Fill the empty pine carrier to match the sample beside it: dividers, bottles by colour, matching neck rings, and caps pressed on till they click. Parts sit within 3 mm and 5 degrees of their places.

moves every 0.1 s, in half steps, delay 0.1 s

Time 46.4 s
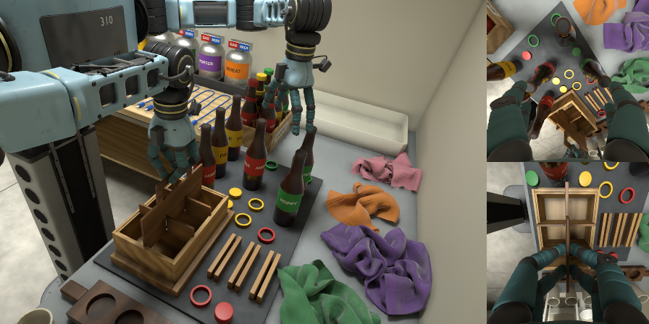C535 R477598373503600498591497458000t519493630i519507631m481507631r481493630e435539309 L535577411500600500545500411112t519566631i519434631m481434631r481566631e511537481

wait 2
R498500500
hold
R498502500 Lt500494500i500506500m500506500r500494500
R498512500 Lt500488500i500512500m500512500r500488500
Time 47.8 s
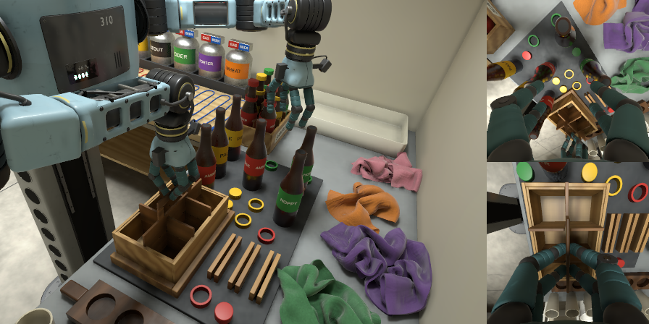C535 R477609373503600498591497458000t519493631i519507631m481507631r481493630e436544309 L535577411500600500545500411058t519536631i519461631m481461631r481539631e511537481

Rt500499500i500501500m500501500r500499500 Lt500493500i500512500m500512500r500488500
Rt500497500i500503500m500503500r500497500 Lt500495500i500505500m500505500r500495500
R498502500t500495500i500505500m500505500r500495500 Lt500496500i500506500m500506500r500494500
Rt500490500i500509500m500510499r500490500 Lt500496499i500505499m500505499r500495499
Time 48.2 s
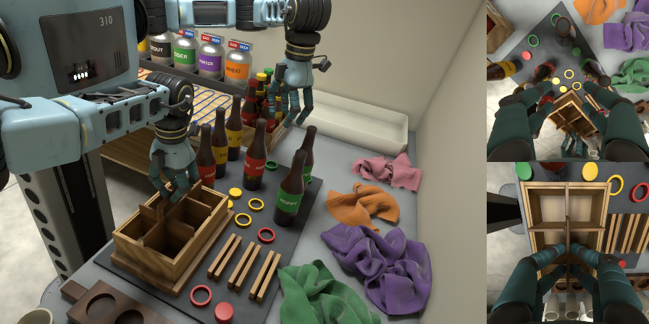C535 R477610373503600499591497458005t519489631i519511631m481510632r481489631e436544309 L535577411500600500545500411041t519528631i519470632m481470632r481530632e511537481

Lt500490497i500515496m500515496r500485496
Rt500495500m500506500r500495501 Lt500499500i500502500m500502500r500498500
Ri500502500m500502500r500499500
Lt500505501
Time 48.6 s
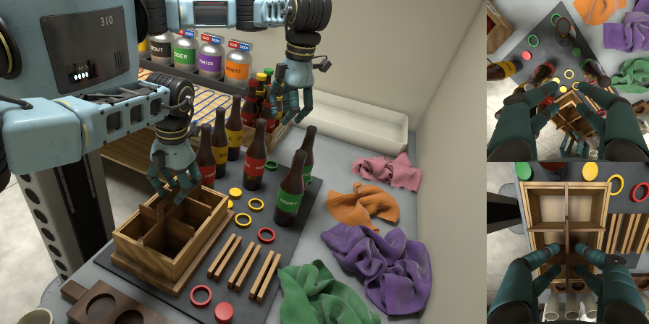C535 R477610373503600499591497458020t519482631i519518631m481518631r481482631e436544309 L535577411500600500545500411030t519524631i519477631m481477631r481523631e511537481

hold
Lt500501500
Li500499500m500499500r500501500
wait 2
R496482501500498500500 L500500490
R495464495500496500500t500494500i500506500m500506500r500494500 L504502475
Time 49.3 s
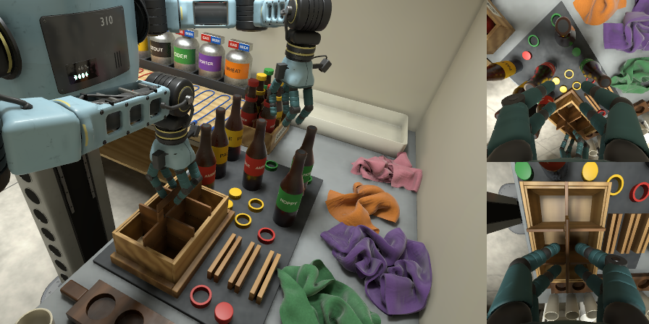C535 R477610373503600498591497458020t519482631i519518631m481518631r481482631e436544309 L535577410500600500545500411036t519526631i519474631m481474631r481526631e511537481

R491446473500488500500t500489500i500512500m500511500r500488500 L512508447
R487438443500478500500m500511500 L516516424500498500500
R481436410500468502500 L519522410
R477436386500460502500r500497500 L519526408
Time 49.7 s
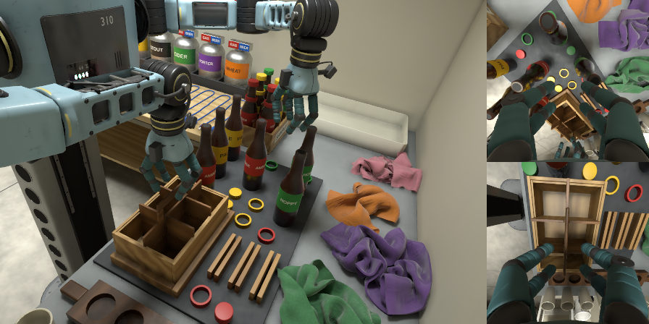C535 R475601367503600499594497467041t519471631i519529632m481528631r481471631e429541305 L538579401500600500546501411036t519526631i519474631m481474631r481526631e512537471

R472438371498456502500 L514530427
R471440365498454502500e387484456 L509530454498498498500
R469442363498454502500e389486466 L504522477
R469442365499454504500e396488475 L501512494
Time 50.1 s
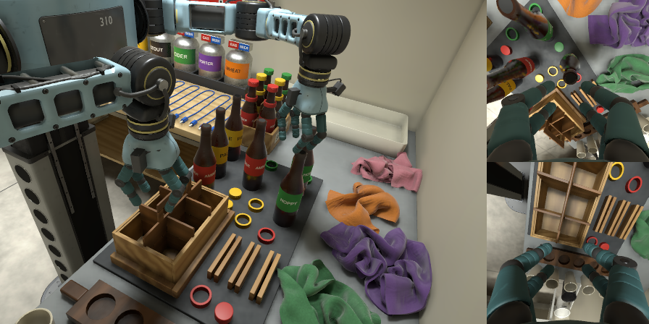C535 R472592346503600500599497490043t519471631i519530631m481530631r481471631e412538297 L540584391500600500547501411036t519526631i519474631m481474631r481526631e511539462

R469442365499454504500e402490482
R471444363498454502500
R471444361498454502500
R471444361498454502500
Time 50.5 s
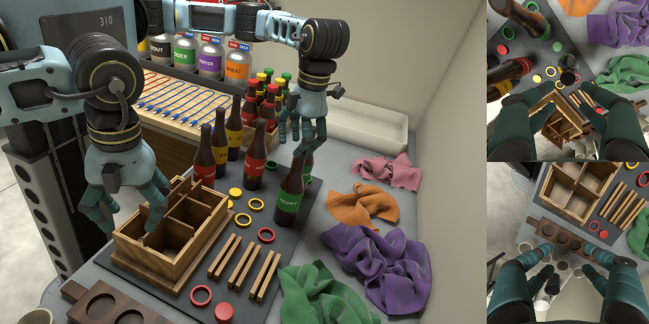C535 R467583326502600500599498514043t519471631i519530631m481530631r481471631e397537295 L540584391500600500547500412036t519526631i519474631m481474631r481526631e511539462

R471444363498454502500
R472448371498458502500
R476456394498464502500
R481468420498474502500
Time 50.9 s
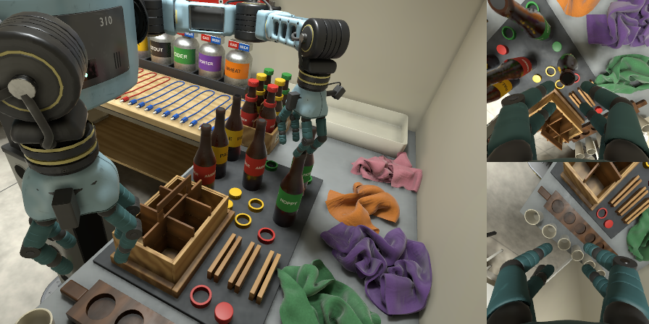C535 R463576305501600501593499536043t519471631i519530631m481530631r481471631e389537295 L540584391500600500547500412036t519526631i519474631m481474631r481526631e511539462

R488480453
R492490477498492500500
hold
hold
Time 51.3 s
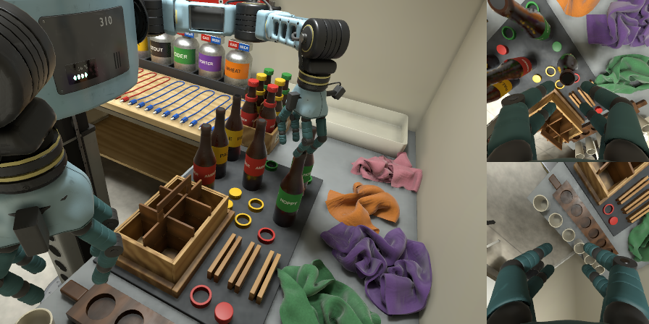C535 R462573299500600501591499542043t519471631i519530631m481530631r481471631e388537295 L540584391500600500547500412036t519526631i519474631m481474631r481526631e511539462

hold
R498498502498500500500
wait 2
L501500504
L501500506
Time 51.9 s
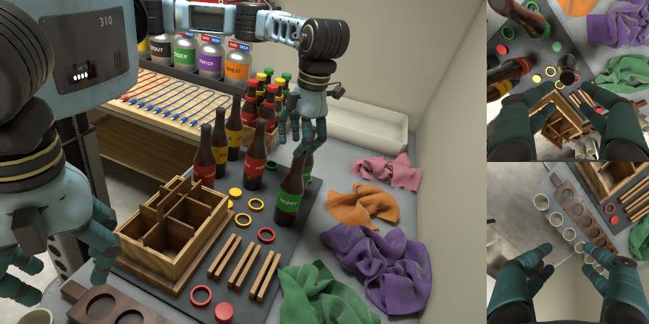C535 R462573299500600500590500543043t519471631i519530631m481530631r481471631e388537295 L540584391500600500547500412036t519526631i519474631m481474631r481526631e511539462

hold
hold
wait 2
L501508504
L500522502
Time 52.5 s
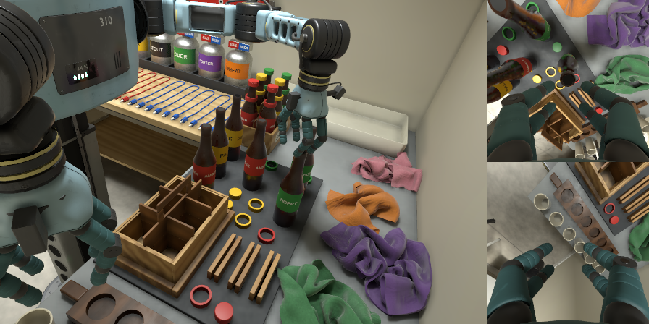C535 R462573299500600500590500543043t519471631i519530631m481530631r481471631e388537295 L541584391500600500547500412036t519526631i519474631m481474631r481526631e511539462

L500544502
L500562502
L499572504
L499574504
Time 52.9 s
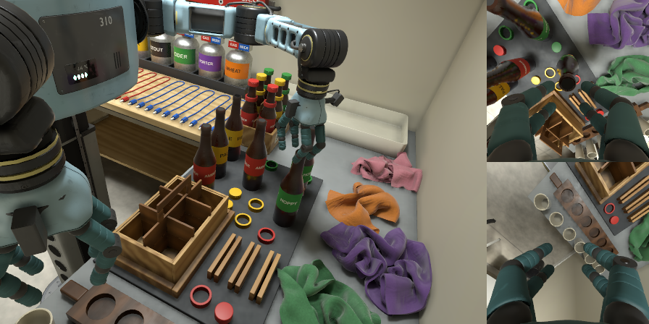C535 R462573299500600500590500543043t519471631i519530631m481530631r481471631e388537295 L541591391500600500547500412036t519526631i519474631m481474631r481526631e511543462

L499566504
L498552502t500494500i500506500m500506500r500494500
L498534502t500490500
L498520502t500495500
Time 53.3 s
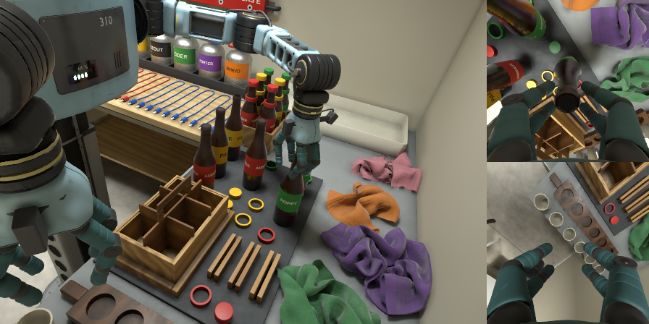C535 R462573299500600500590500543043t519471631i519530631m481530631r481471631e388537295 L541601391500600500547500412031t519523631i519476631m481476631r481524631e511547462

L498510502t500498500m500506500r500494500
Lm500502499r500498499
Lt500491497i500513496m500511496r500489496
Lt500484494i500524491m500520491r500480491
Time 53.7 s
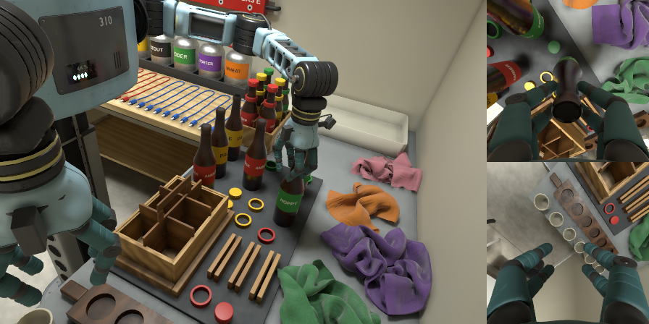C535 R462573299500600500590500543043t519471631i519530631m481530631r481471631e388537295 L541603391500600500547500412026t519520631i519478632m481482631r481518631e511547462

Lt500479491i500530486m500526487r500474487
Lm500519490r500481490
Lt500480492i500530486m500514493r500486493
hold
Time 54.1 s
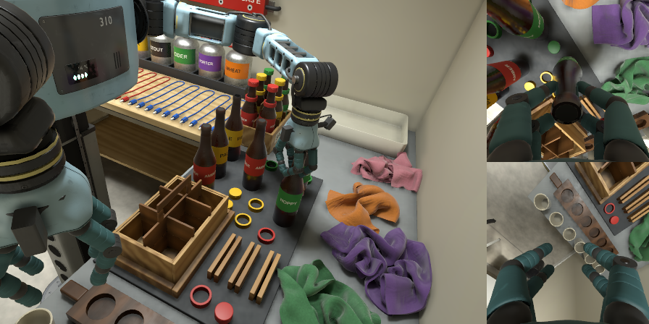C535 R462573299500600500590500543043t519471631i519530631m481530631r481471631e388537295 L541603391500600500547500412023t519518630i519479631m481495626r481505626e511547462

L499496504
L496480503
L490460500
L466434489
L438418480
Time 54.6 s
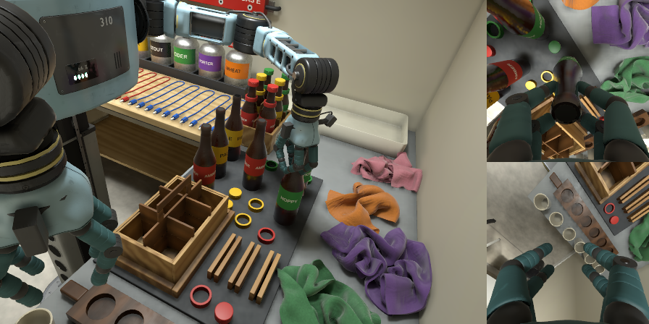C535 R462573299500600500590500543043t519471631i519530631m481530631r481471631e388537295 L540599391500600500547500412023t519518630i519479631m481495626r481505626e511546463

L410410468
L392412461
L381418457
L377424456e491460459
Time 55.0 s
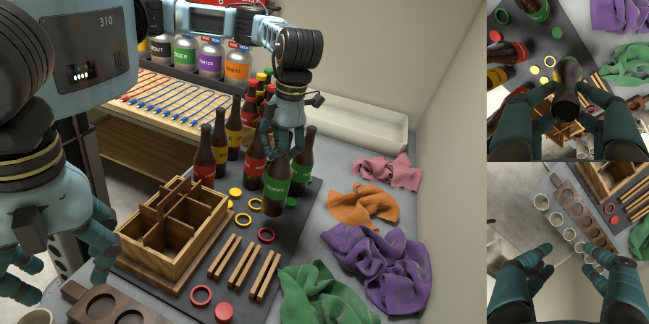C535 R462573299500600500590500543043t519471631i519530631m481530631r481471631e388537295 L525586385501600499547499412022t519518630i519479631m481495626r481505626e511540461

L373426454
L371428455
L371428455
L371428455500500502500e473448438
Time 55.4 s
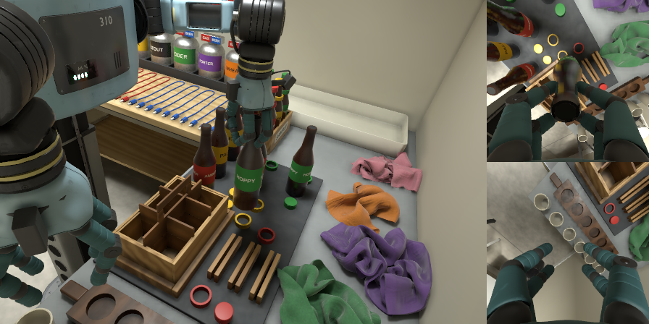C535 R462573299500600500590500543043t519471631i519530631m481530631r481471631e388537295 L506575378501600500547499412022t519518630i519479631m481495626r481505626e509534453

L371428455e467440435
L371430455e460440432
L371430455500498502500e454442429
L371430455e444434430
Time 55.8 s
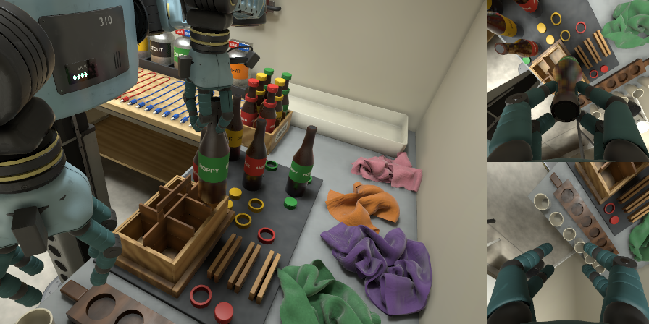C535 R462573299500600500590500543043t519471631i519530631m481530631r481471631e388537295 L487564370500600500547500412022t519518630i519479631m481495626r481505626e504525443

L369434455e438436431
L369442455e432444430
L375464458
L388490462
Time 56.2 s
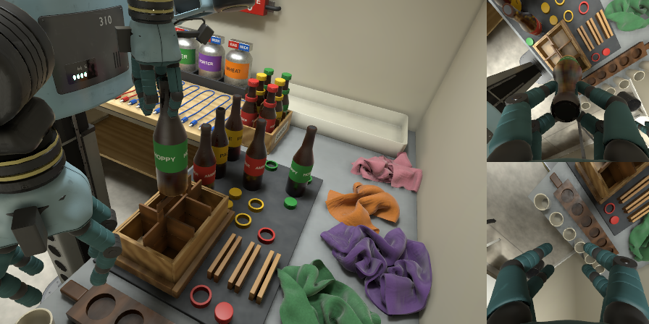C535 R462573299500600500590500543043t519471631i519530631m481530631r481471631e388537295 L467555363500600500548500412022t519518630i519479631m481495626r481505626e494516433

L418520473
L449536484i500531485
L475534494
hold
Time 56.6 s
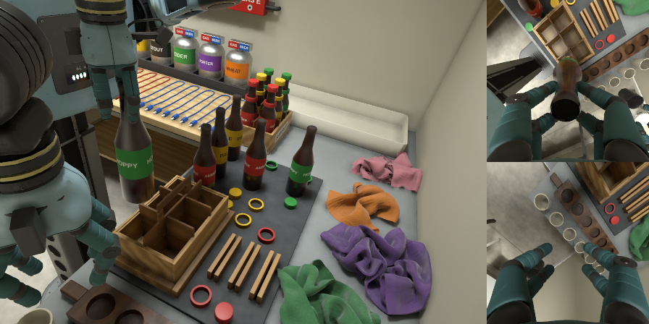C535 R462573299500600500590500543043t519471631i519530631m481530631r481471631e388537295 L457559359500600500548500412022t519518630i519479631m481495626r481505626e490517427

hold
hold
hold
hold
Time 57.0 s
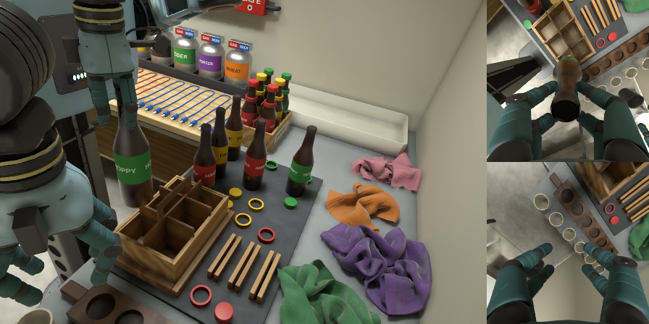C535 R462573299500600500590500543043t519471631i519530631m481530631r481471631e388537295 L457560358500600500548500412022t519518630i519479631m481495626r481505626e490517427

L501502504502500500500
L503508504502500502500
L502524502
L500544502
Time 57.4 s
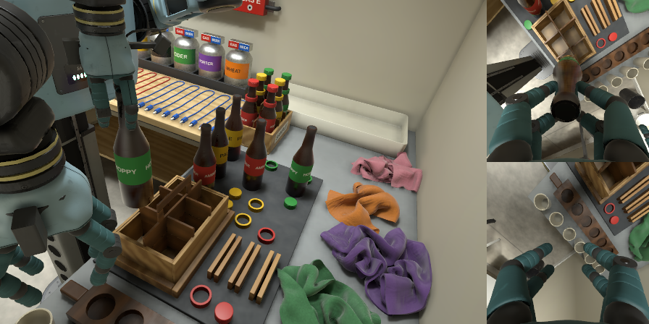C535 R462573299500600500590500543043t519471631i519530631m481530631r481471631e388537295 L457561358499600501548501412022t519518630i519479631m481495626r481505626e490518427

L498568502
L499590504
L499606504
L499614504
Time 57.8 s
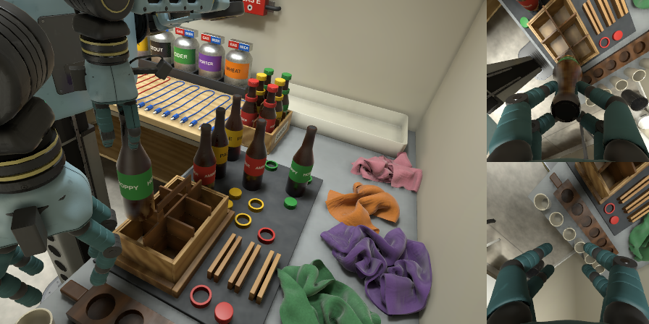C535 R462573299500600500590500543043t519471631i519530631m481530631r481471631e388537295 L457574358499600501548502412022t519518630i519479631m481495626r481505626e492523426

L499614504
L499610504
L499594504
L499578504
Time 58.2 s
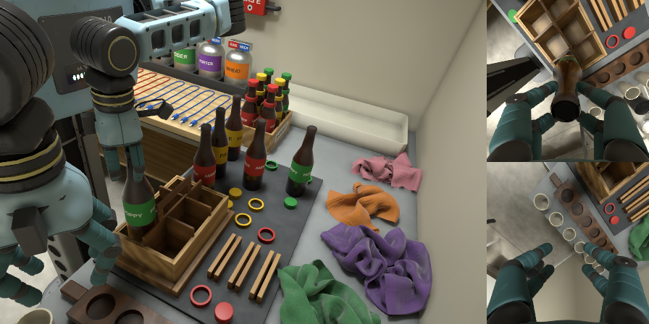C535 R462573299500600500590500543043t519471631i519530631m481530631r481471631e388537295 L457591358499600501548502412022t519518630i519479631m481495626r481505626e494530425

L499556504
L499538504
L499520504
hold
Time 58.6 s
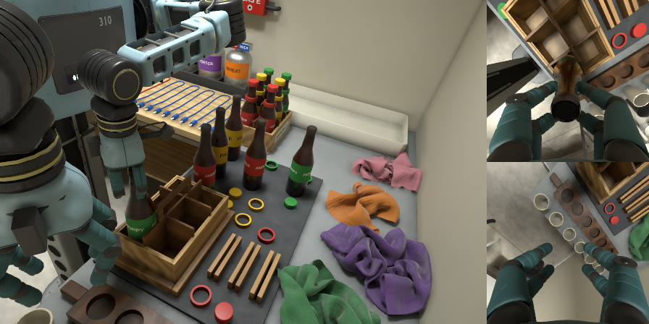C535 R462573299500600500590500543043t519471631i519530631m481530631r481471631e388537295 L457599358499600501548502412022t519518630i519479631m481495626r481505626e494534425

hold
hold
hold
L498500502
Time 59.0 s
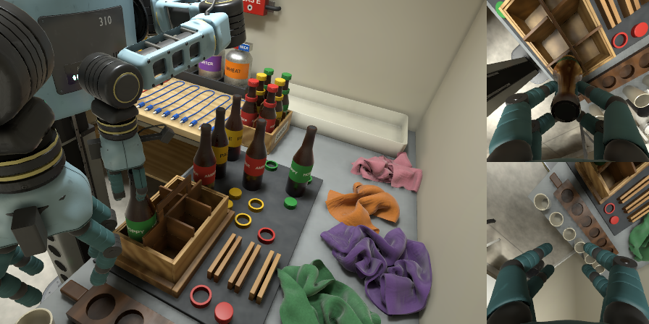C535 R462573299500600500590500543043t519471631i519530631m481530631r481471631e388537295 L457600358499600501548502412022t519518630i519479631m481495626r481505626e494534425

L498502502
L498504502
L499506504t500486495i500524490m500510495r500490495
Lt500495498i500509497m500504498r500496498
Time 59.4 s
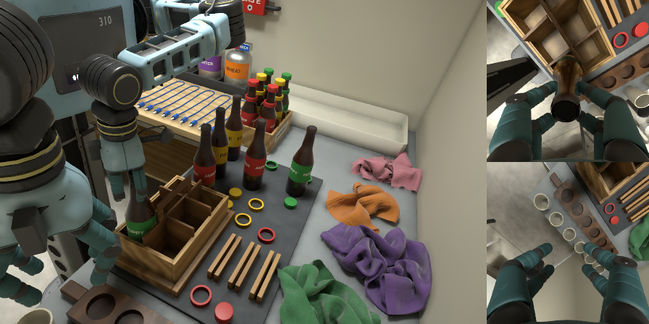C535 R462573299500600500590500543043t519471631i519530631m481530631r481471631e388537295 L457600358499600501548502412023t519518630i519479631m481494626r481506626e494534425

L499502504t500501500i500499500m500499500r500501500
Lt500503500i500497500m500497500r500503500
Lt500505500i500495500m500495500r500505500
Lt500507501i500494500m500487503r500513503
Li500496500m500486504r500514504
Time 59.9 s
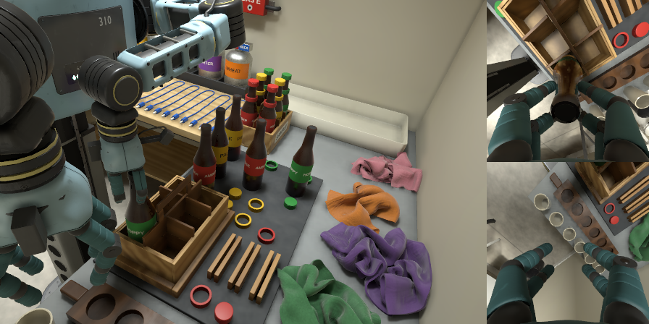C535 R462573299500600500590500543043t519471631i519530631m481530631r481471631e388537295 L457601358499600501548501412031t519522630i519475631m481491627r481509627e494534425

Lt500502500i500500499m500487503r500513503
Li500502500m500492502r500508502
Lt500499500m500495501r500505501
hold
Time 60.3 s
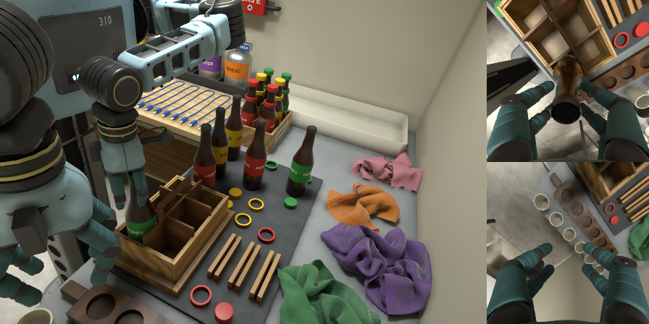C535 R462573299500600500590500543043t519471631i519530631m481530631r481471631e388537295 L457601358499600501548501412035t519526631i519474631m481477631r481523631e494534425

hold
L500478502
L501452504t500501500m500498500r500502500
L510416509i500499500
L519392517m500499500r500501500
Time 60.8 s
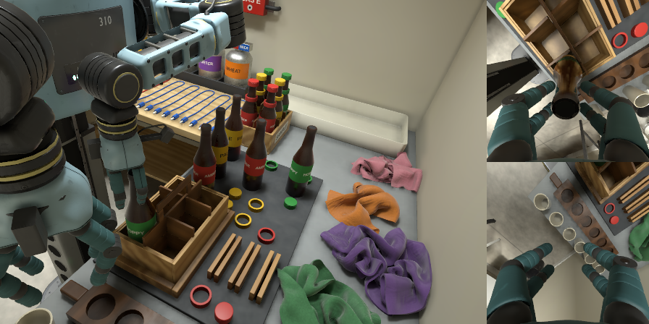C535 R462573299500600500590500543043t519471631i519530631m481530631r481471631e388537295 L457597358499600501548501412035t519526631i519475631m481475631r481525631e494532425

L544386535
L567394552
L593420570502502500500
R501498504 L608448579502506500500
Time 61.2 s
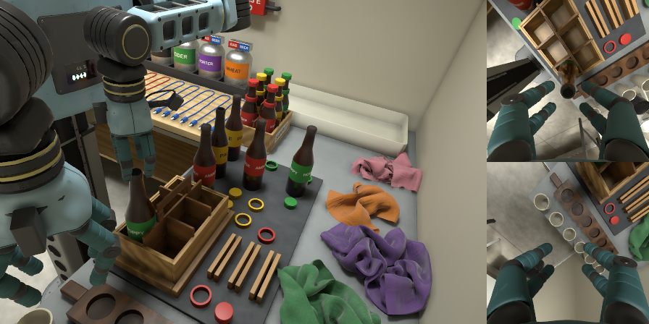C535 R462573299500600500590500543043t519471631i519530631m481530631r481471631e388537295 L464581363499600500548501412036t519526631i519474631m481474631r481526631e499525434

L618474586502512500500
L622492589502520500500
L623504591502528500500
L625508593502532500500
